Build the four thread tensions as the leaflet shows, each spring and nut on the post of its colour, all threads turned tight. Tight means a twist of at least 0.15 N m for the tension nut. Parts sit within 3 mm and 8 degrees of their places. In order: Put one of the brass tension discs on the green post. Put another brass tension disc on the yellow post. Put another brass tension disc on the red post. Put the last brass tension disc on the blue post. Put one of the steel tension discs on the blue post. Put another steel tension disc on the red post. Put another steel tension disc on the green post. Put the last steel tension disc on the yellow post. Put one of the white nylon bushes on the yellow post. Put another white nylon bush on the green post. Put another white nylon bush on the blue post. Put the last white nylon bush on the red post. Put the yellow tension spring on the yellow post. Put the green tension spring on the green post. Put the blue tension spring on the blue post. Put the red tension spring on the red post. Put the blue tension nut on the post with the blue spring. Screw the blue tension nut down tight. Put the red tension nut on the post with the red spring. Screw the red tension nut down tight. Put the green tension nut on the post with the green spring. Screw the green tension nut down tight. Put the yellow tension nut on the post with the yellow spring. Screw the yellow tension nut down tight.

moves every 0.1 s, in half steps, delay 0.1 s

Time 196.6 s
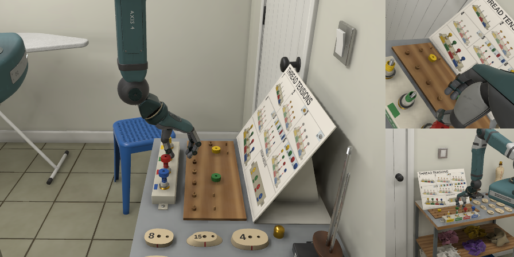C528 R494633470500600500597500526032t515527623i521574626m504574625e462493457

R501502490500502500500t495490501
R500502488500502500500t497489501
R497502488500502500500t499488501
R495502487500502500500t500488501
R493502488500502500500t501487501
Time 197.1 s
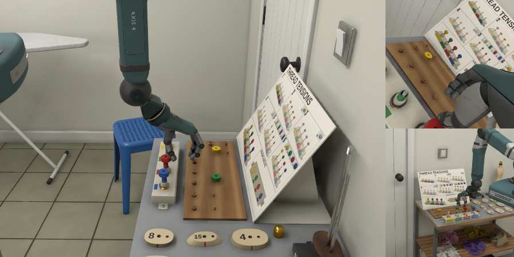C528 R496633467500600500597500523035t511524624i521574626m504574625e462493455

R490502487500502500500t502487501
R488502488500502500500t503487501
R487502489500502500500t505487501
R485502490t506488500
R484502493t508491500
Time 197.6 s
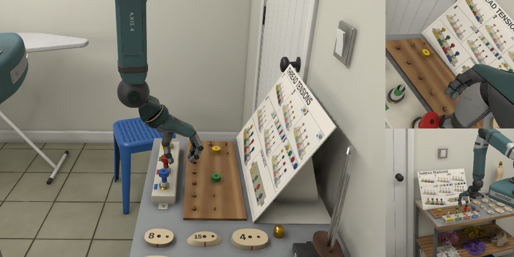C528 R495633465500600500598500522041t509518624i521574626m504574625e463493454

R485502495t509494500
R487500498t509498501
R488500500t509501501
R488500503t508504501
R489500504500498500500t507507500
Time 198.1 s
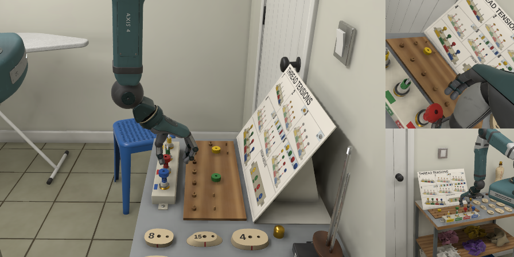C528 R492634464500600500598500522050t514509625i521574626m504574625e463493454

R491500505t505508500
R493500508500498500500t504508499
R494500510t503509499
R497500511500498500500t502509499
R500500512500498500500t501509499
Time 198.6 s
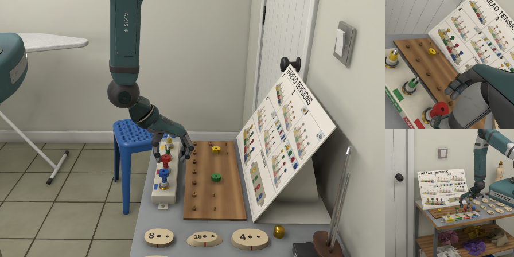C528 R489634466500600500597500524045t518514625i521574626m504574625e462493455

R503498512500498500500t501510499
R503498512500498500500t500510499
R505498513500498500500t500511499
R509500511500498500500t499511499
R510500510501498497500
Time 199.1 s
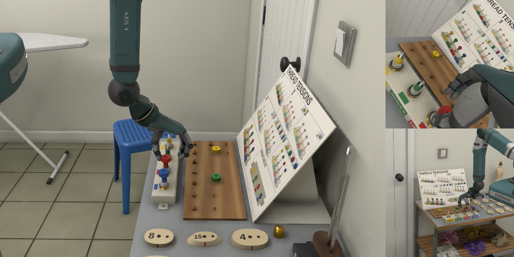C528 R489634469499600500597501526042t518517624i521574626m504574625e462493457

R512498509t497510499
R514498508500498500500t496509499
R515500505t495508499
R513500502500500500500t494504499
R513500499t493502499
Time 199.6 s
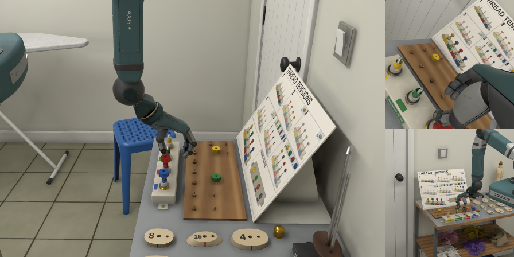C528 R491634471500600500596500527035t519524624i521574626m504574625e462493458

R511500496t493500499
R509500495500502500500t493497500
R508500493t494494501
R507500492500502500500t494492501
R503500489500502500500t495491501
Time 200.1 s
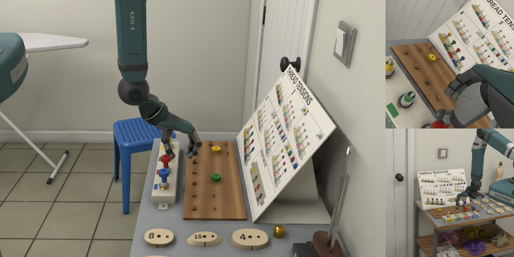C528 R495634470500600500597500526032t515527623i521574626m504574625e462493457

R500502488500502500500t496491501
R500502488500502500500t497490501
R497502488500502500500t498489501
R495502487500502500500t499488501
R490502487500502500500t501488500
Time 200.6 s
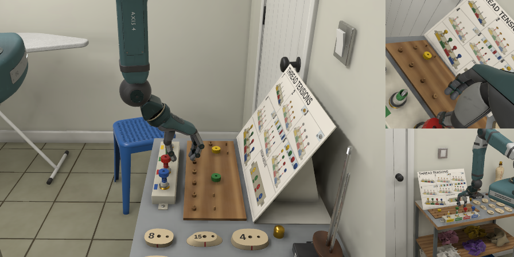C528 R496633467500600500597500523035t512524624i521574626m504574625e462493455

R488502488500502500500t502488500
R487502489t503488501
R485502490500502500500t505488501
R484502493t506489501
R485502495t507492501
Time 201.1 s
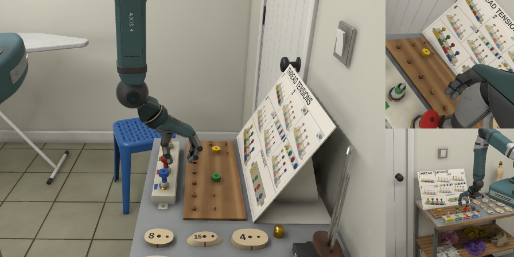C528 R495633464501600500598499522042t510518624i521574626m504574625e463493454

R486502496t508495501
R486500499t509499501
R487500501t509501500
R489500504500498500500t508503500
R491500505t507505500
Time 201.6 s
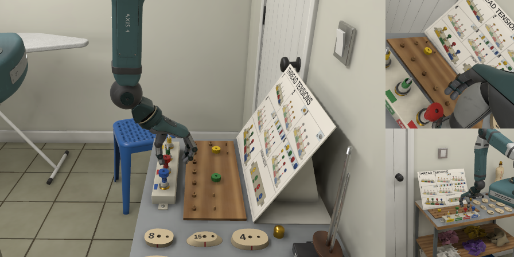C528 R491634464501600500598499522048t514511625i521574626m504574625e463493454

Rt507506500
R500500500t504508500
Rt502509499
Rt501510499
R501500502t501511499
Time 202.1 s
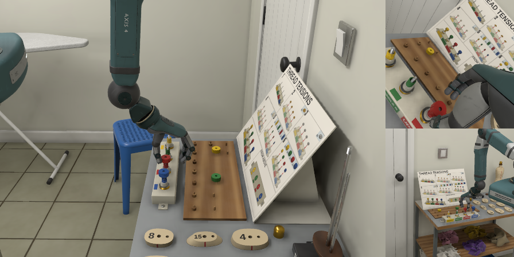C528 R490634464500600500597500523047t518513625i521574626m504574625e463493454

R499500505500500500500t500512499
R499500510500498500500t500512499
R498498513500498500500t501512499
R501498513500498500500t502512499
R503500512500498500500t504513498
